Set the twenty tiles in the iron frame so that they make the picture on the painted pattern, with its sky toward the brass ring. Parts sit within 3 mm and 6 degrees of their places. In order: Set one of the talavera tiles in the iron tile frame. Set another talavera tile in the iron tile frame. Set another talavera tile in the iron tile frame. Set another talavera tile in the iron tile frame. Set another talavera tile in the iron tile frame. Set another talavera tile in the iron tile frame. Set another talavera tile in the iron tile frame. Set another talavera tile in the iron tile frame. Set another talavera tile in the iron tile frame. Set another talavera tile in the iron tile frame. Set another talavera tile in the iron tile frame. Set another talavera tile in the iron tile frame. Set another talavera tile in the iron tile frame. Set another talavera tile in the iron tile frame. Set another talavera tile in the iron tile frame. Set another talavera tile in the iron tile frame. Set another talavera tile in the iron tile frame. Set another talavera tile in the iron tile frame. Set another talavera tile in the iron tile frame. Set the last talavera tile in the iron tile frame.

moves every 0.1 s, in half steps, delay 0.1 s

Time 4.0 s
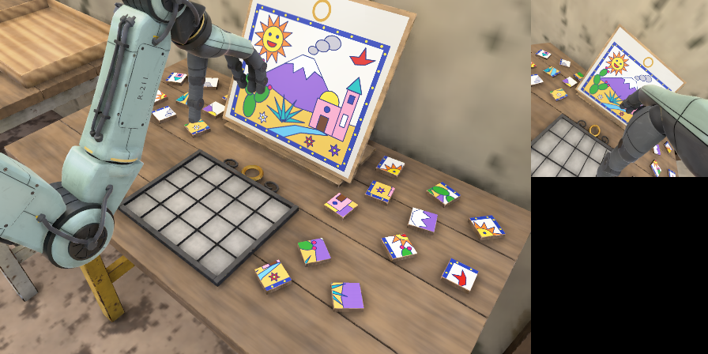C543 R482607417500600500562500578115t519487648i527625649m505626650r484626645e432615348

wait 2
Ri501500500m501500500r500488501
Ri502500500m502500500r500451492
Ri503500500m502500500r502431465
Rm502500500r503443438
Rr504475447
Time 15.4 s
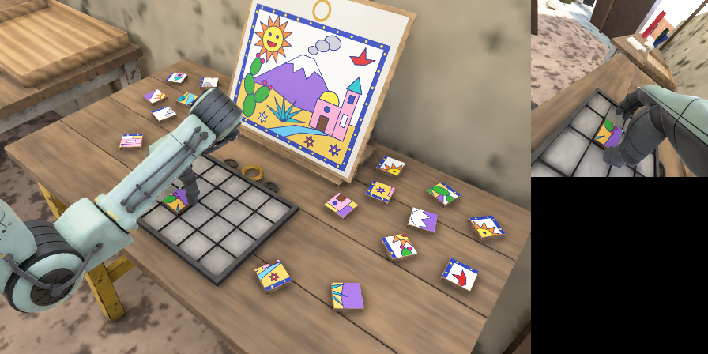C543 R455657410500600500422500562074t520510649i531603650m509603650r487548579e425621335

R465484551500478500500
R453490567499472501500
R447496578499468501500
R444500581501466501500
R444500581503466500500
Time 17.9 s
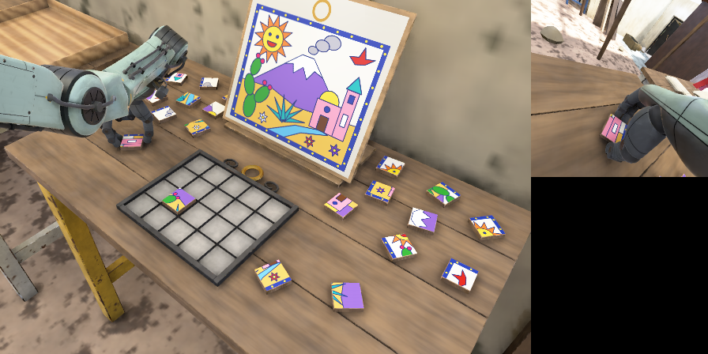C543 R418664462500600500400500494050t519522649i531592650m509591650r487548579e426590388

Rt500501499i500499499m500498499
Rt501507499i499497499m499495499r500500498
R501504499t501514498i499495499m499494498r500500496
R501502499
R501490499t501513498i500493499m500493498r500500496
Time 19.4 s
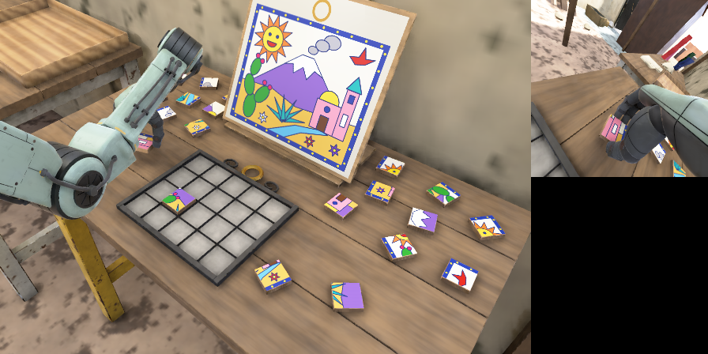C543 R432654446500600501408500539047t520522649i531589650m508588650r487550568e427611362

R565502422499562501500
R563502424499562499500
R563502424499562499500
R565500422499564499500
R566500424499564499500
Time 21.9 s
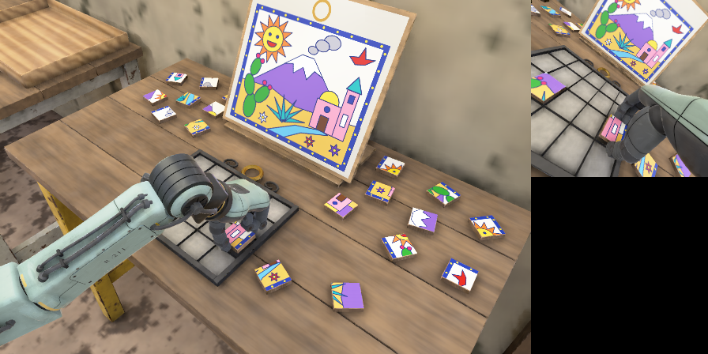C543 R489661381500600500564500577048t519522649i531589650m508589650r487552568e402625313

Rt500499500i500501500m500501500
R500498500i500501500m500501500
R501486499t500496500i500504500m500504500
R503474497t500493500i500507500m500508500r500498504
R512470492500506500500t500491500i500509500m500510500r500499506
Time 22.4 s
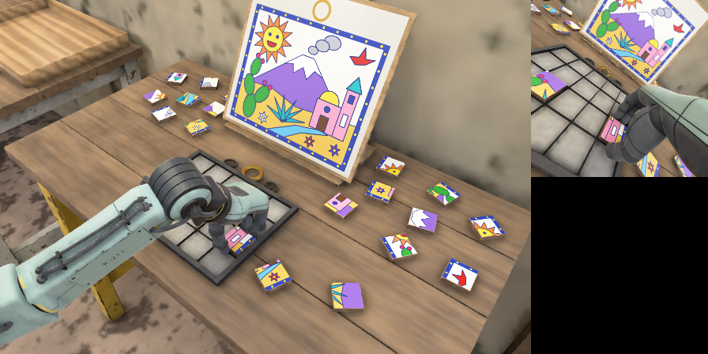C543 R489661381500600500564500577053t519519649i531592650m508592650r487552568e402625313

R523472487500512500500t500491500i500509500m500509500r500499506
R541478476500522500500t500495500r500499506
R557484464500532500500r500498505
R574492454500540500500r500499504
R588498445499546499500
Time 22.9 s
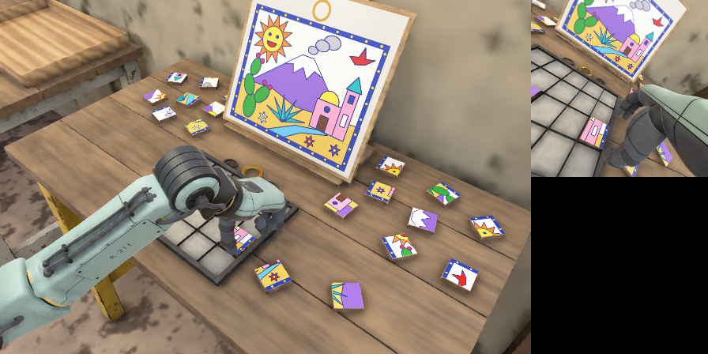C543 R497654376500600501575500566075t519509649i531603650m509603650r487549577e406625315

R592500443497550500500
R592500443499550499500
R593500442499550499500
R591502442499548499500
R576504453499540499500
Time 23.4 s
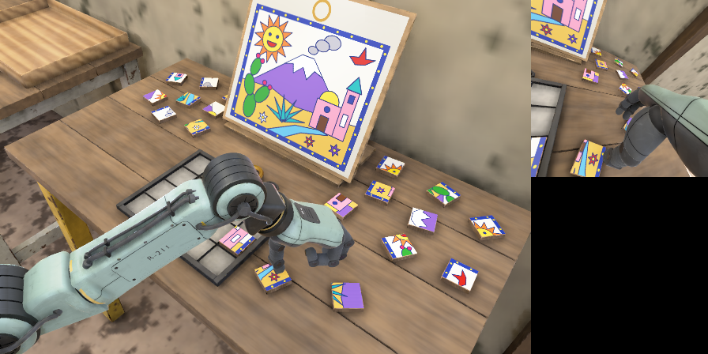C543 R522654360499600501597501525075t519509649i531603650m508603650r487549579e418624319

R560508462499532499500
R539512475497520497500
R522514485497508497500
R512514492499502499500
R506510495
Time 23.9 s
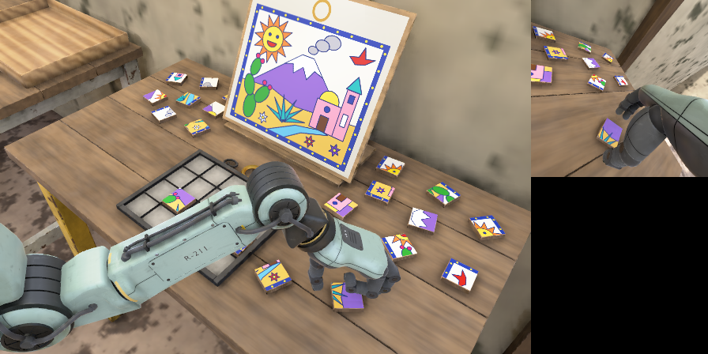C543 R537656351500600500600500500075t519509649i531603650m508603650r487549579e428622321

R501506499
hold
hold
R500500500
R500502500t500502500i500499500m500498500
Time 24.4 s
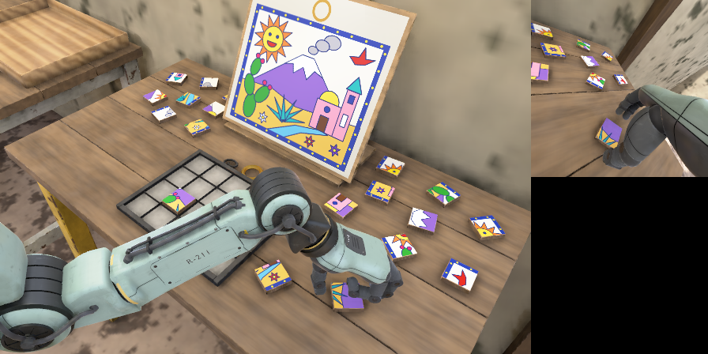C543 R538658350500600500600500500075t519509649i531603650m508603650r487549579e428622321

R501516504500502500500t500505500i500496500m500494500
R501530507500504500500t500508500i500492500m500491500
R500532506t500510500i500490500m500490500
R499524501t500511500i500489500m500490499
R499514499t500510500i500490500
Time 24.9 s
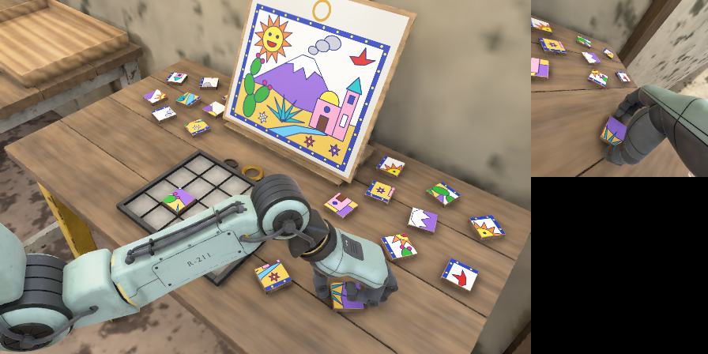C543 R538663351500600500600500498059t519516649i531595650m508594650r487549579e427622322

Rt500509500i500494500m500499500
Rt500500499i500499500m500499500
Rt500504499i499496499m500496499r500500499
Rt501509498i499494498m499493498r500500496
Rt501513498
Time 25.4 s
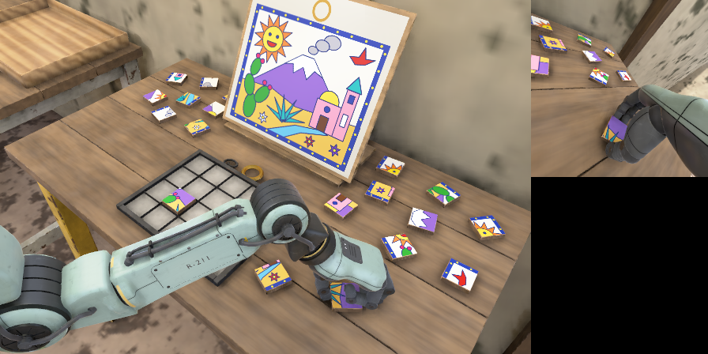C543 R538664351500600500600500498049t519520649i531589650m508589650r487549579e427622321

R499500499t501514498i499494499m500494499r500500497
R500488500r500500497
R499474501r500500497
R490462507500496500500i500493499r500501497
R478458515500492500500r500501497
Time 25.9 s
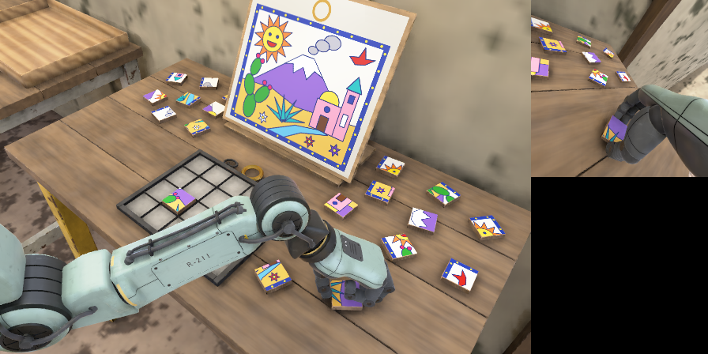C543 R538662351500600500600500498047t520522648i530588650m508588650r487549573e427622321

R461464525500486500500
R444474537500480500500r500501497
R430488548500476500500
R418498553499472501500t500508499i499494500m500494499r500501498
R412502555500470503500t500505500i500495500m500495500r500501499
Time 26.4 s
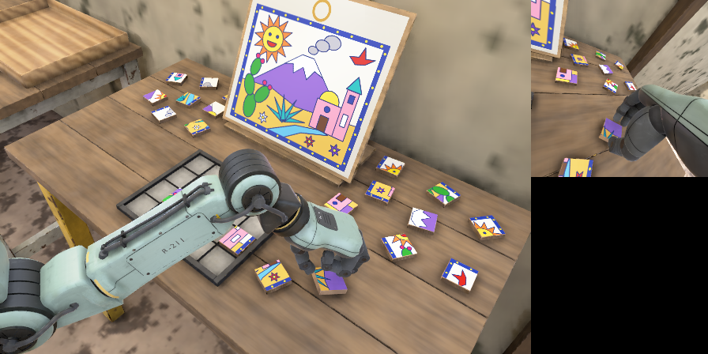C543 R525653359501600500599499513030t520533647i530582649m508582649r487551569e420624320

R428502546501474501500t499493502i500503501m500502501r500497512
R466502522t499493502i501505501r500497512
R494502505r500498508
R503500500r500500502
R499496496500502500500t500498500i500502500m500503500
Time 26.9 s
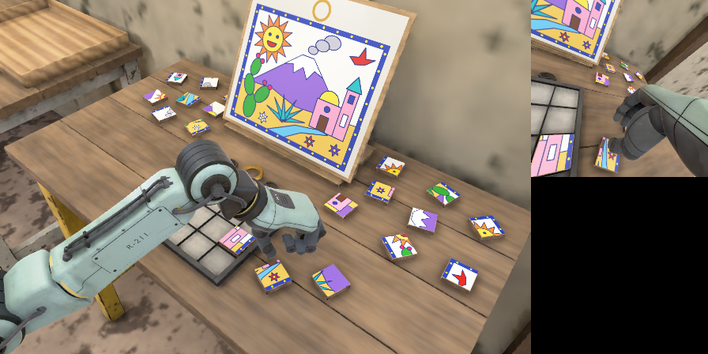C543 R511654368501600500595499530034t519529649i531583650m508583649r487548579e411625318

R495486486500508500500t500495500i500505500m500506500
R490476471501516501500t500491500i500508500m500509500
R487476453501526501500t500489500i500510500m500510500
R485480438499536501500t500490500i500509500m500509500
R478484425499544501500
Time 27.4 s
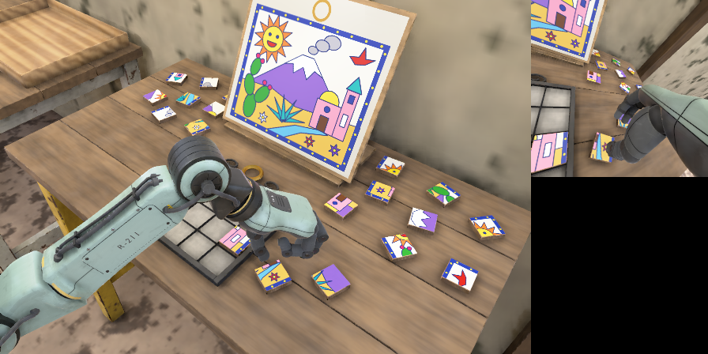C543 R509649362500600501598499518053t519520649i531592650m508593649r487548579e409625317

R477488421500546500500
R481498431499538501500
R488504448497528500500
R497508470497518500500
R502510485
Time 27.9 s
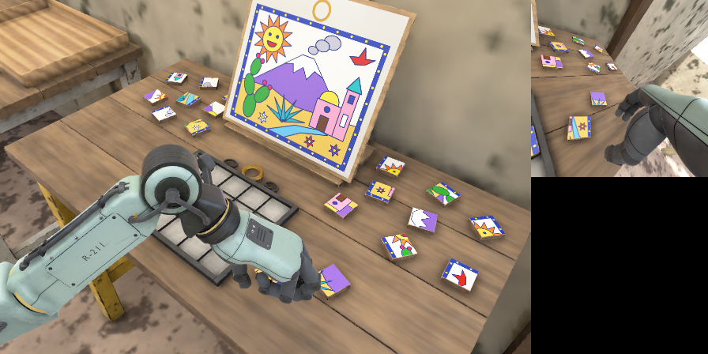C543 R504647344500600501598500482064t519514649i531597650m508598649r487548579e402625313

R503510492499502501500
R502506496
hold
R500502500
hold
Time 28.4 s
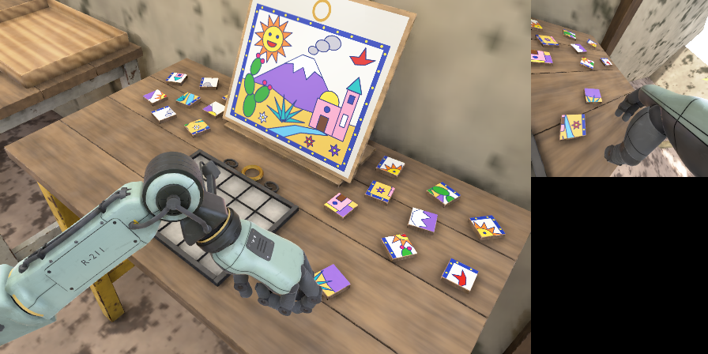C543 R505649341500600500598500478064t519514649i531597650m508598649r487548579e401625313

hold
R508500506500492500500t501499500i500502500m500501500
R518502514500484500500t501495500i500506500m500505500
R529506523500474500500t500494500i500506500m500506500
R541510530501466499500
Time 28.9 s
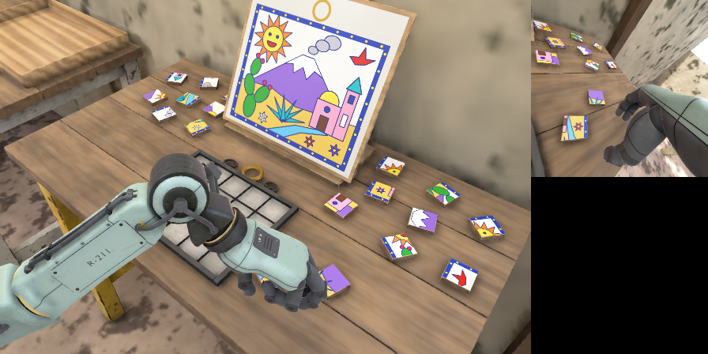C543 R507650343500600500599500487070t520512649i531601650m508601649r487548579e402625313

R551510535501458499500
R556510541500450500500
R559510544500446500500
R560512542501448499500
R554512535501458499500
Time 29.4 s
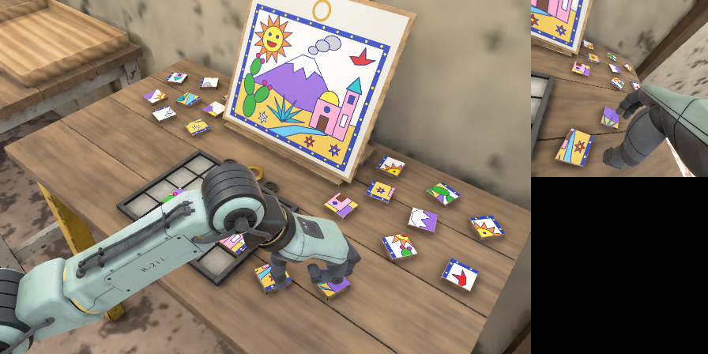C543 R522653354499600499595501531076t519509649i531603650m508604649r487548579e416625318

R543510526501470499500
R528512515501480499500
R517514506501490499500
R510514502
R507512499
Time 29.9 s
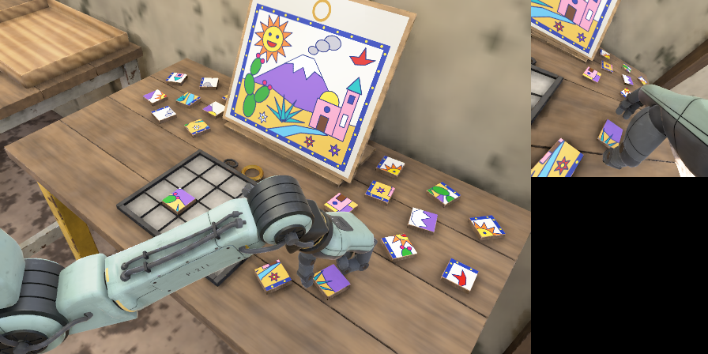C543 R531657359500600500586501551076t519509649i531603650m508604649r487548579e427623320

R504506499
hold
hold
hold
R501516499t500505500i500497500m500497500
R501530499t500508500i500493500m500493500
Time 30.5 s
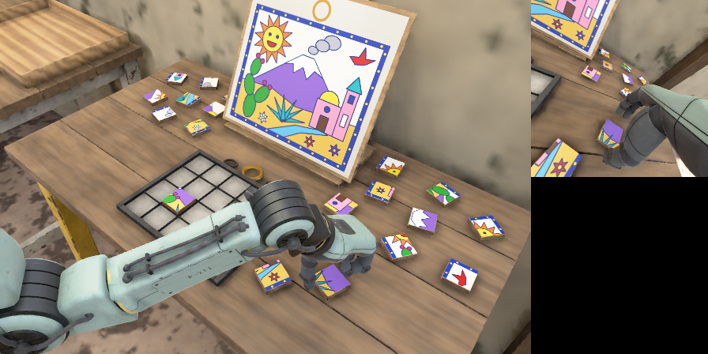C543 R532658359500600500586500551076t519509649i531603650m508604649r487548579e427622320

R501532499t500511500i500490500m500490500
R500526500t500511500i500489500m500489500
Rt500510500i500490500m500489500
R497504500t500509500i500495500m500490500
Rt500498500i500499500m500501500
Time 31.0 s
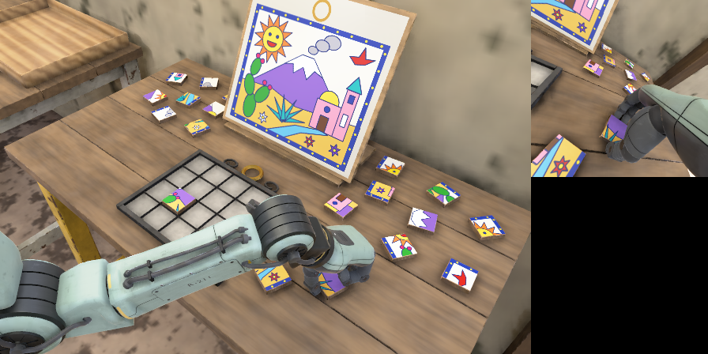C543 R532664359500600500586500550049t519521649i531589650m508589650r487548579e426623320

R500504500t501503499i499498499m500499499r500500499
Rt501508498i499495499m500496498r500500497
Rt501512498i499494499m499495499r500500496
R499500499r500500496
R497488500t501512498i500493499m500494499r500500497
R497474503i500492499r500500497
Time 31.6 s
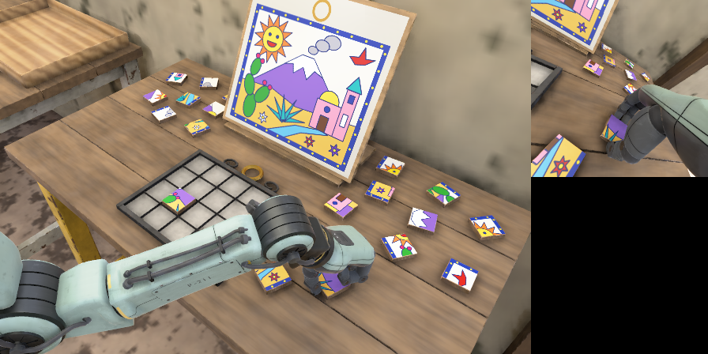C543 R532664359500600500586500551048t520522648i530589650m508589649r487548575e426623319

R488462508500498500500r500501497
R477458513500496500500
R459464524500494500500i499493499r500501497
R445474534500492500500
R427488545500490500500r500501497
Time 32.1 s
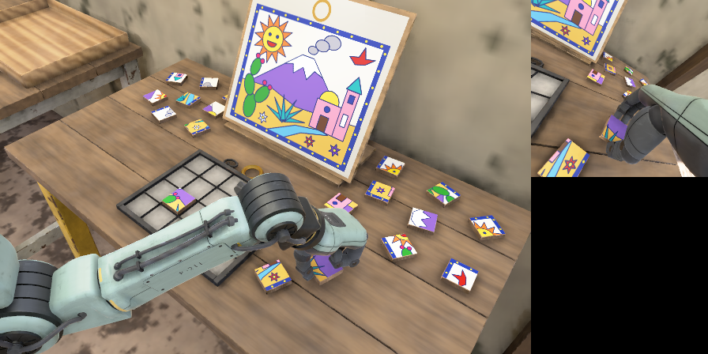C543 R527655362500600500585500553047t520522648i531588650m509589649r487549571e424623320

R413498553501488501500
R407500555501486501500
R408500554501486501500r500502499
R410500555500486503500
R410500555500486503500
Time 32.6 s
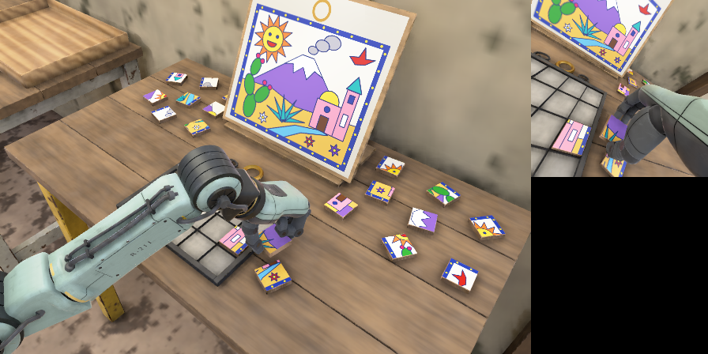C543 R503654376501600500578499562047t520522648i531588650m509589649r487551568e410625317

R410500555501486501500
R408500557501486501500
R408500557501486501500
R413502553501486501500
R430506545501488501500
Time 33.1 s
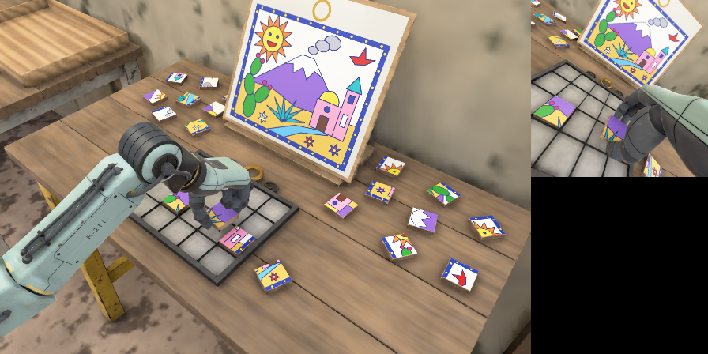C543 R478654391501600499570500572047t520522648i531588650m509589649r487552567e401625311

R450510534501492501500
R475512523501494501500
R492514512
R503512506
R506512503
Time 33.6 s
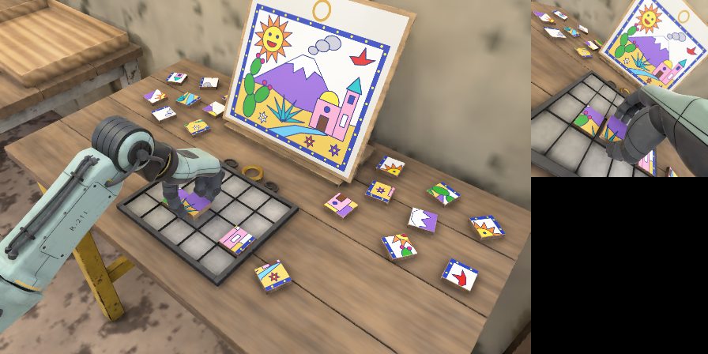C543 R466656399501600500564500576047t520522648i531588650m509589649r487552567e400625308

hold
hold
hold
hold
R500512500t500506499i500497499m500497499
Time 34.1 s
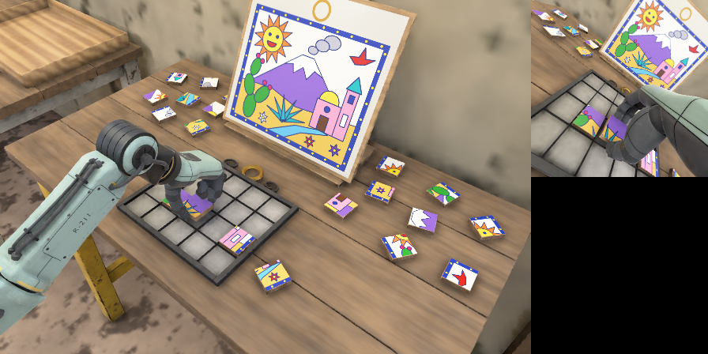C543 R467658400500600500564500576047t520522648i531588650m509589649r487552567e400625309

R500524500t500501500i500499500m500499500
R500520500t500499500i500501500m500501500
R500510500i500501500m500501500
Ri500501500m500501500
R500498500t500499500i500501500m500501500
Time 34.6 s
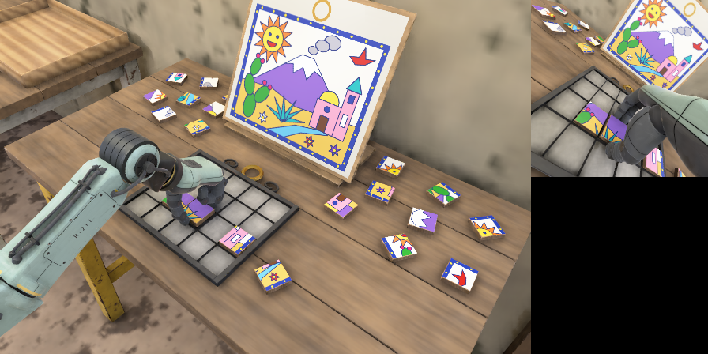C543 R467662400500600500564500576051t519520648i531590650m509590650r487552567e399625308

R500486500t500495500i500506500m500505500r500499501
R499474501t500492500i500509500m500509500r500498506
R495470513t500490500i500511500m500511500r500497508
R490472525i500508500m500508500r500498508
R482478543500504500500r500499506
